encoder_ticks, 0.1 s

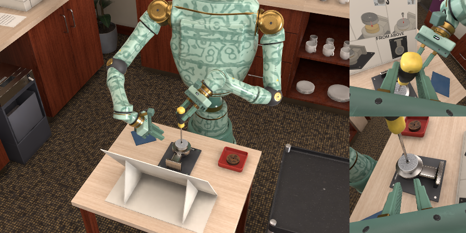R joints 42 36 -46 80 126 -100 129, 437 -155 138, -22 66 -71, 95 31 -1, 24. L joints 29 13 -54 122 38 -84 46, 414 -67 246, 58 -59 -57, -71 -71 1, 32. Torso joints 457. Base. Camera 1627 203 1342, -73 -18 -66, -22 97 -2
2522,2460,1525,2961,3476,908,3510,24,2376,2195,1437,3433,2481,1088,2574,32,457,0,0,2048

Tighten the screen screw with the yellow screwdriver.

2523,2458,1525,2954,3478,906,3508,24,2368,2200,1431,3419,2461,1116,2563,0,457,0,0,2048
